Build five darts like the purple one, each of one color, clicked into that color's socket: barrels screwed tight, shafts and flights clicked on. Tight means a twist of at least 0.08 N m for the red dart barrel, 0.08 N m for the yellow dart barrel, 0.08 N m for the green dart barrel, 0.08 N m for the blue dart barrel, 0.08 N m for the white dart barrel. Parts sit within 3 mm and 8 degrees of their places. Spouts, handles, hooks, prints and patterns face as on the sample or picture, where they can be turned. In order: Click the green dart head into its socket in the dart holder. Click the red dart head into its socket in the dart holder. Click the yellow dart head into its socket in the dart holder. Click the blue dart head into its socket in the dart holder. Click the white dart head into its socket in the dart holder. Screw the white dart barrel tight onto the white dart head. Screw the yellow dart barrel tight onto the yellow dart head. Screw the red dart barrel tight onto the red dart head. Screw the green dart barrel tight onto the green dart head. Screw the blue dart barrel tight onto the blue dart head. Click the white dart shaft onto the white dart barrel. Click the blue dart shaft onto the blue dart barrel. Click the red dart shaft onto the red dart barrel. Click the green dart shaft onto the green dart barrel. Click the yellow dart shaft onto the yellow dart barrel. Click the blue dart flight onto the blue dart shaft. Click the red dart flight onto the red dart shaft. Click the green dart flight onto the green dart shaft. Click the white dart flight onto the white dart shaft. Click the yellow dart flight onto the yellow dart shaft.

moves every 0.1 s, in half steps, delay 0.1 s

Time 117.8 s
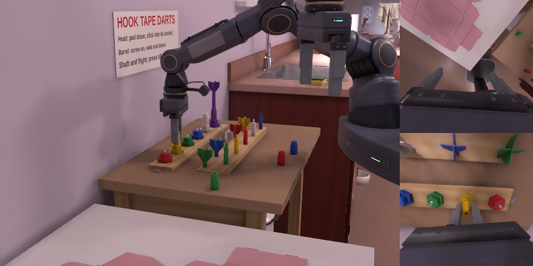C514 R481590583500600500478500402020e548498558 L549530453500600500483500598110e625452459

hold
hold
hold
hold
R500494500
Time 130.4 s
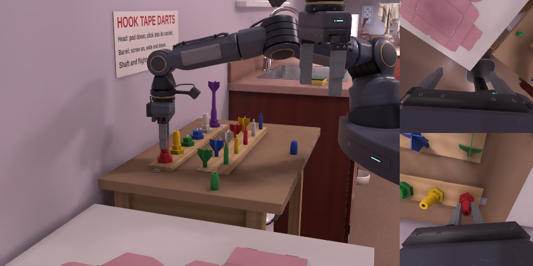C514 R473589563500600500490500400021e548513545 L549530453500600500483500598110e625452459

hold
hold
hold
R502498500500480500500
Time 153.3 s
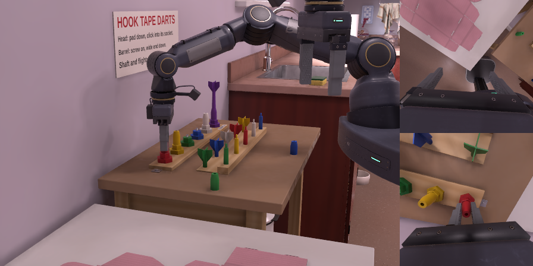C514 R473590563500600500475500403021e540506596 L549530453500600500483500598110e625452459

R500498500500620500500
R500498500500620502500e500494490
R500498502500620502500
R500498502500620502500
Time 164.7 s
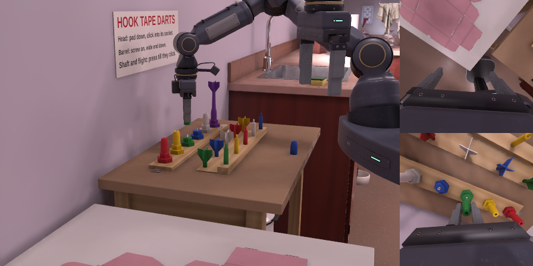C514 R488579603500600500510500401021e557487620 L549530453500600500483500598110e625452459

R502498498
hold
R502500500500498500500
hold
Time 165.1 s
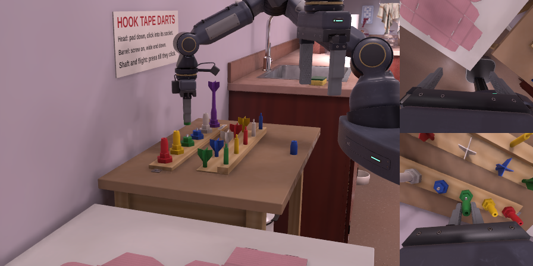C514 R488579602500600500511500401021e557487620 L549530453500600500483500598110e625452459

R502512500
R502530500
R502536500
R502530500
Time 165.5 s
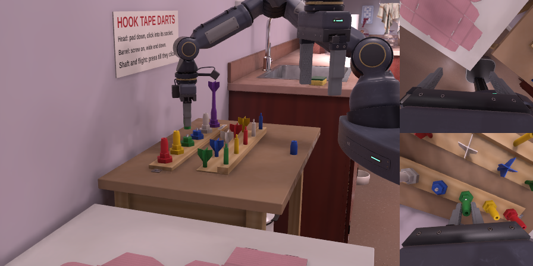C514 R488584602501600500511500401021e556489620 L549530453500600500483500598110e625452459

R502524500
R502518502
R502510500
hold
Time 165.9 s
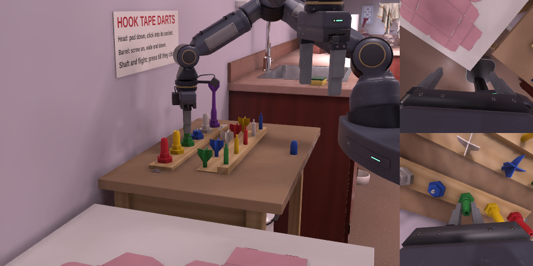C514 R488588602500600500511500401021e554491620 L549530453500600500483500598110e625452459

hold
R504504499500530500500
R502504500500562500500
R502504500500590500500
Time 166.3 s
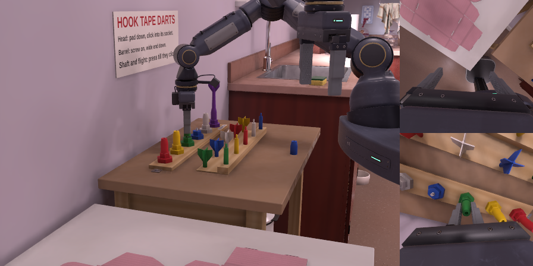C514 R488588602500600500497500400021e554491619 L549530453500600500483500598110e625452459

R502504500500612500500
R502504500500620500500
R502504498500622500500
R502504498500624500500
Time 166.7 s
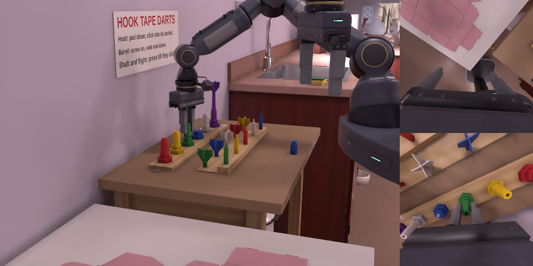C514 R488588602500600500419500441021e554488613 L549530453500600500483500598110e625452459

R502504498500622500500
R502504500500624500500
R502504500500622500500
R502504500500624500500
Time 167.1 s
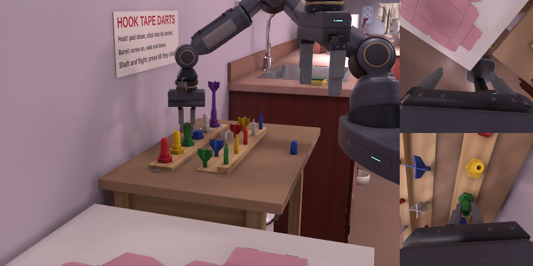C514 R488588602500600500401500514021e553486609 L549530453500600500483500598110e625452459

R502504500500624500500
R502504500500626500500
R502504500500624502500
R502504500500624502500
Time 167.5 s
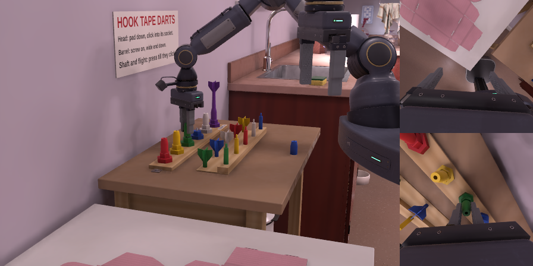C514 R488588602500600501459500591021e552484600 L549530453500600500483500598110e625452459

R502504500498624500500
R502504500498622500500
R502504500500624500500
R502504500500622500500
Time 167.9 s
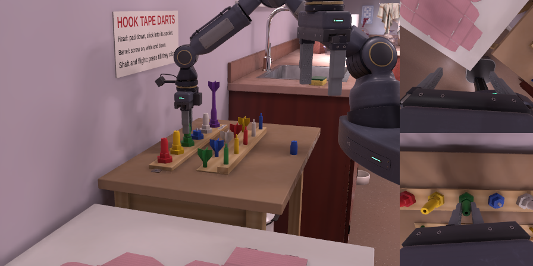C514 R488588602500600500545500589021e551484593 L549530453500600500483500598110e625452459

R502504500500624500500
R502504500500622500500
R502504500500626500500
R502504500500622500500
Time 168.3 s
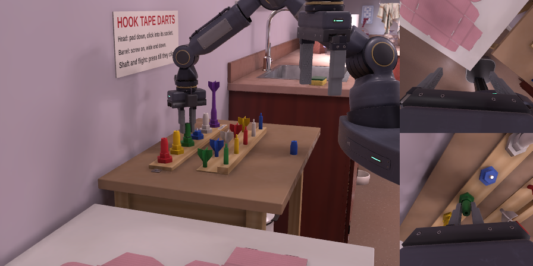C514 R488588602500600500598500519021e550484586 L549530453500600500483500598110e625452459

R502504500502622500500
R502504500502620500500e493518455
R502504500500624500500
R502504500500624500500
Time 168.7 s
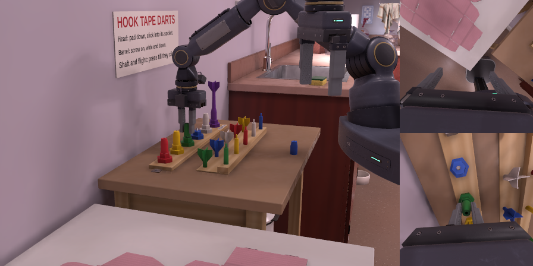C514 R488589602500600500577500436021e549487578 L549530453500600500483500598110e625452459

R502504500500624500500
R502504500502622500500
R502504500502620500500
R502504500500602500500
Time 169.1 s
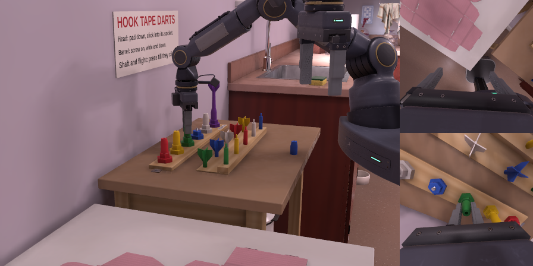C514 R488589602500600500510500400021e548489572 L549530453500600500483500598110e625452459

R502504500500578500500
R502504500500546500500
R502504500500518500500
hold
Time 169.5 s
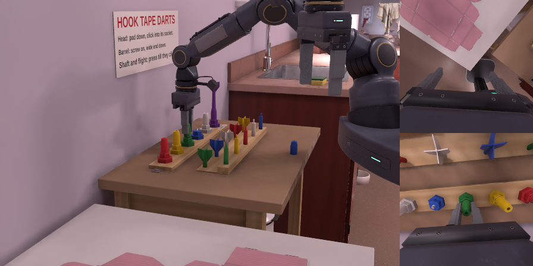C514 R488589602500600500463500407021e548492568 L549530453500600500483500598110e625452459

hold
R502504500500500500510
hold
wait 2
R502502500
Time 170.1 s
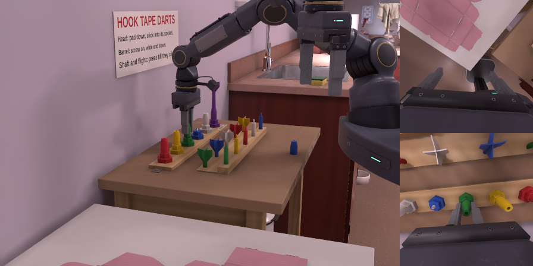C514 R488589602500600500463500407029e548492568 L549530453500600500483500598110e625452459

hold
R502498500500496500500
R502498500500474500500
R502498500500444500500
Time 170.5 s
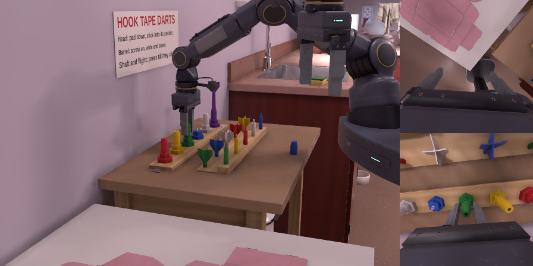C514 R488589602500600500466500406031e548492568 L549530453500600500483500598110e625452459

R502496502500414500500e501490518
R502496502500392500500
R502498500500380500500
R502498500500380500500
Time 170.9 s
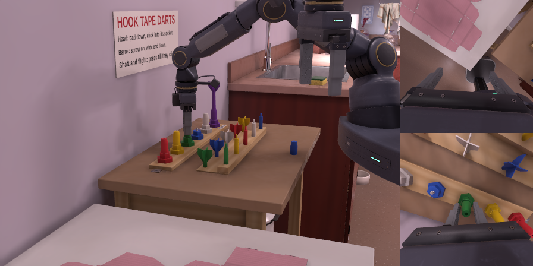C514 R488589602500600500521500402031e548490571 L549530453500600500483500598110e625452459

R502498502498378500500
R502498502498376500500
R500498502500378500500
R502498500500380500500
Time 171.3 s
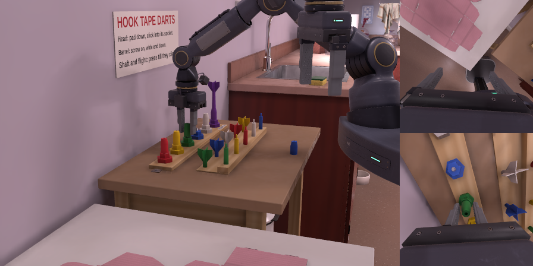C514 R488589602500600500594500465031e549486581 L549530453500600500483500598110e625452459

R502498500500378500500
R502500500500380500500
R502498500500378500500
R502498500500380500500
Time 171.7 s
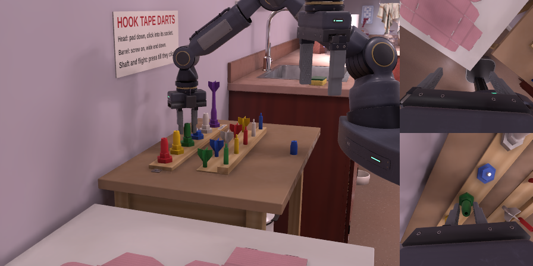C514 R488589602500600500591500542031e550484587 L549530453500600500483500598110e625452459

R502498500500378500500
R502500500500378500500
R502498502500378500500
R502498502500378500500
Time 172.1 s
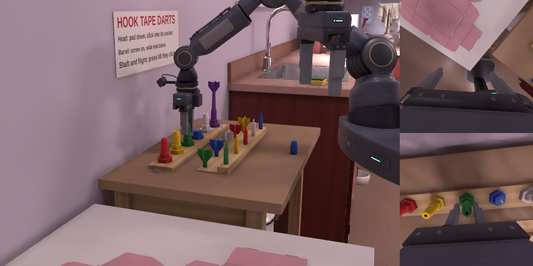C514 R488589602500600500525500597031e551484595 L549530453500600500483500598110e625452459

R502498500500380500500e501506528
R502498500500382500500
R502498500500380500500
R502498502500378500500
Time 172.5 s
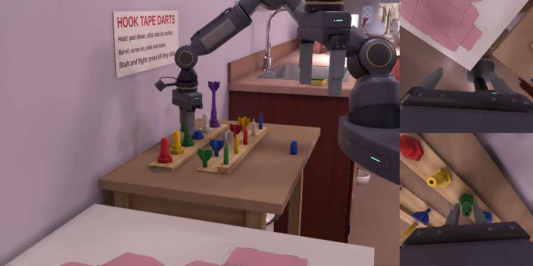C514 R488589602500600500441500581031e552484602 L549530453500600500483500598110e625452459

R502498500500378500500
R502498500500378500500
R502500500500378500500
R502500500500376500500
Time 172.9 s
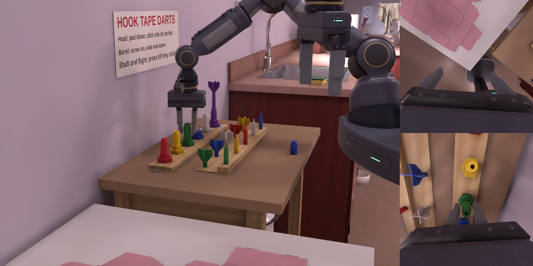C514 R488589602500600500400500494031e553487611 L549530453500600500483500598110e625452459

R502500500500378500500
R502498500500378500500
R502498500500380500500
R502498500500380500484
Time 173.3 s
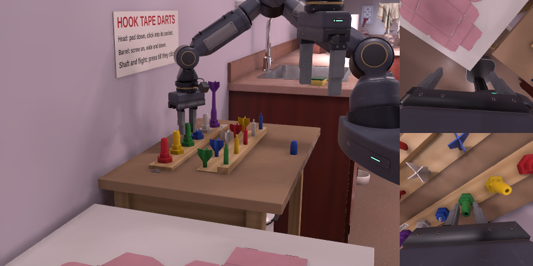C514 R488589602500600500433500425031e554489615 L549530453500600500483500598110e625452459

R502498500498400500500
R502498500498426500500
R502500500500460500500
hold
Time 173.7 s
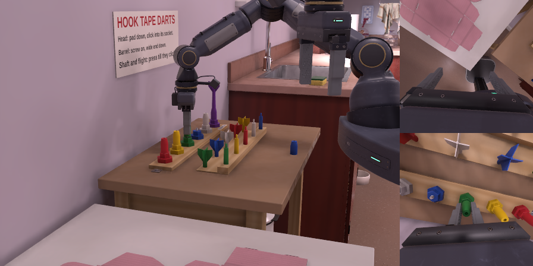C514 R488589602500600500501500400021e554491620 L549530453500600500483500598110e625452459

hold
R502500500500500500493
R502500500500500500504
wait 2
R502500500500528500500
R502500500500558500500
